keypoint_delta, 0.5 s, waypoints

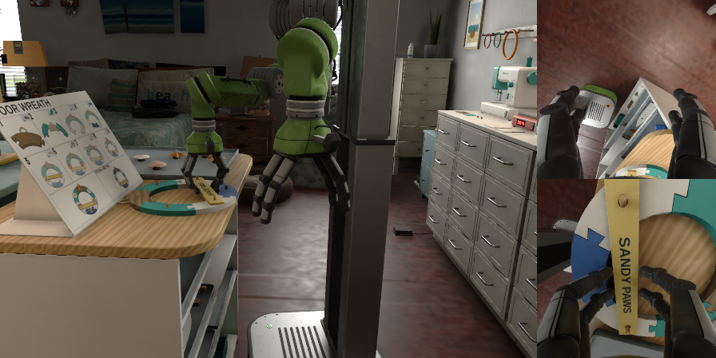R -165 330 1129, 0 100 1, -93 0 -36, 36, tips 18 -27 146, 18 25 147, -18 26 146, -18 -26 147. L 59 239 699, 0 100 0, -91 0 -42, 126, tips 18 74 147, 18 -74 147, -18 -74 147, -18 74 147. Base. Camera 359, 0 26 96, 100 -1 0

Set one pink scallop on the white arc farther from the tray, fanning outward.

R469453535516501517484501482t500488500i500513500m500513500r500488500 L500500500 B500500500
